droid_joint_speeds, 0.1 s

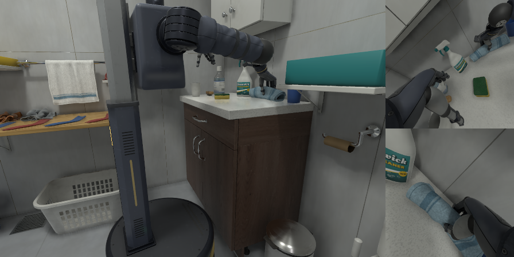R joints 80 1 -81 55 47 -68 54, 697 55 897, 0 0 -100, 100 9 0, 10, tips 16 37 123, 21 61 125, 4 62 124, -12 59 122, -27 61 110. L joints 57 80 -26 133 74 -86 46, 443 319 1082, 14 -1 -99, -99 1 -14, 96, tips 15 12 123, 21 -106 124, 4 -107 125, -12 -107 121, -28 -101 104. Torso joints 640. Base. Camera -173 -810 1000, 40 88 -26, 91 -42 -3

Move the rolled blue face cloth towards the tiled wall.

[0.00, -0.03, -0.01, -0.01, -0.07, -0.08, 0.17, 0.72, -0.011, -0.112, 0.001, 0.000, 0.091, 0.000, 0.000, 0.071, 0.000, 0.000, 0.064, 0.000, -0.002, 0.063, 0.000, 0.00, 0.01, 0.00, 0.01, 0.00, 0.00, 0.00, 0.00, 0.000, 0.000, 0.000, 0.000, 0.000, 0.000, 0.000, 0.000, 0.000, 0.000, 0.000, 0.000, 0.000, 0.000, 0.000, 0.000, 0.000, 0.000, 0.00]
